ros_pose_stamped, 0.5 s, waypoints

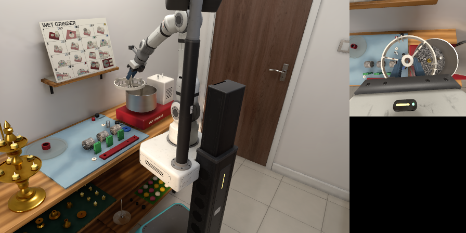R 532 -18 1124, 51 14 -85, 26 -97 -1, 30. Base. Camera -656 809 1611, 62 -64 -46, -69 -72 6
pose: {position: {x: 0.5317, y: -0.0180, z: 1.1241}, orientation: {x: -0.953, y: -0.126, z: -0.273, w: 0.039}}
gripper: {position: 0.0298}
base: {forward: 0.0000, left: 0.0000, turn_left: 0.000}

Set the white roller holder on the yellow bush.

pose: {position: {x: 0.5723, y: -0.1366, z: 1.1270}, orientation: {x: -0.935, y: -0.223, z: -0.267, w: 0.064}}
gripper: {position: 0.0005}
